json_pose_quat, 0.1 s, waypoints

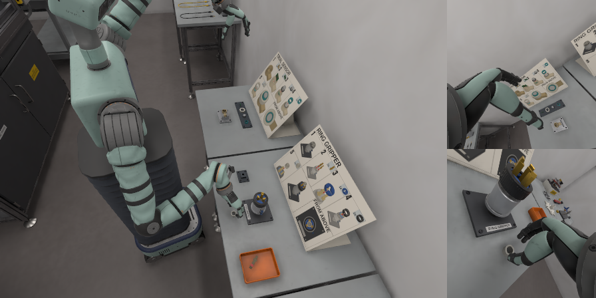R 308 -396 49, 0 0 -100, 31 -95 0, 35, tips 13 15 105, 18 63 105, 3 63 105. L 476 39 545, 0 0 -100, -100 0 0, 81, tips 13 10 103, 18 -89 104, 3 -90 105. Base. Camera 88 -750 960, 26 57 -78, 92 -39 2
{"right": {"position": [0.308, -0.396, 0.049], "rotation": [0.001, 0.988, 0.157, -0.001], "gripper": 0.035, "thumb": [0.013, 0.015, 0.105], "index": [0.018, 0.063, 0.105], "middle": [0.003, 0.063, 0.105]}, "left": {"position": [0.476, 0.039, 0.545], "rotation": [0.001, -0.707, 0.707, 0.001], "gripper": 0.081, "thumb": [0.013, 0.010, 0.103], "index": [0.018, -0.089, 0.104], "middle": [0.003, -0.090, 0.105]}, "base": [0.000, 0.000, 0.000]}

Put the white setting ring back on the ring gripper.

{"right": {"position": [0.307, -0.396, 0.046], "rotation": [0.001, 0.988, 0.153, -0.002], "gripper": 0.036, "thumb": [0.013, 0.014, 0.104]}, "base": [0.001, 0.000, 0.001]}
